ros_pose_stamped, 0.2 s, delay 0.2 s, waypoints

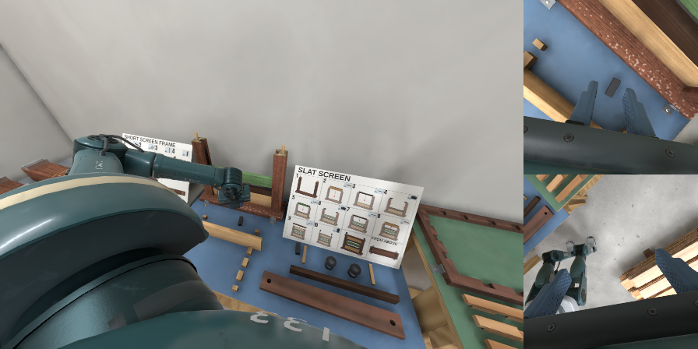R 349 -443 545, 0 0 -100, 0 -100 0, 110. L 382 455 122, 23 30 -93, 80 -60 0, 34. Base. Head 42 38. Camera 94 57 648, 59 53 -61, 67 -75 0
right_pose: {position: {x: 0.3487, y: -0.4434, z: 0.5445}, orientation: {x: -1.000, y: 0.000, z: 0.000, w: 0.000}}
right_gripper: {position: 0.1100}
left_pose: {position: {x: 0.3818, y: 0.4553, z: 0.1221}, orientation: {x: -0.879, y: -0.436, z: -0.172, w: 0.088}}
left_gripper: {position: 0.0336}
base: {forward: 0.0000, left: 0.0000, turn_left: 0.000}
head: {pan: 0.728, tilt: 0.660}

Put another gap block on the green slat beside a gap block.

right_pose: {position: {x: 0.3487, y: -0.4435, z: 0.5455}, orientation: {x: -1.000, y: 0.000, z: 0.000, w: 0.000}}
left_pose: {position: {x: 0.3847, y: 0.4445, z: 0.0721}, orientation: {x: -0.918, y: -0.320, z: -0.223, w: 0.078}}
base: {forward: 0.0003, left: -0.0003, turn_left: 0.000}
head: {pan: 0.726, tilt: 0.660}
